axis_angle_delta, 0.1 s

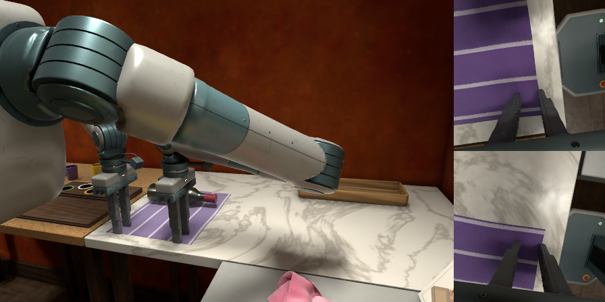R 392 -176 13, 0 0 -100, -100 0 0, 33. L 391 8 13, 0 0 -100, -100 0 0, 31. Base. Camera -255 -530 422, 92 31 -25, 31 -95 -4

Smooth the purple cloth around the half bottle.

right position: -0.1 0.0 -0.6
left position: 0.0 -0.1 -0.5; rotation: -0.26 -0.83 -0.50 0.1
base: 0.0 0.0 0.0
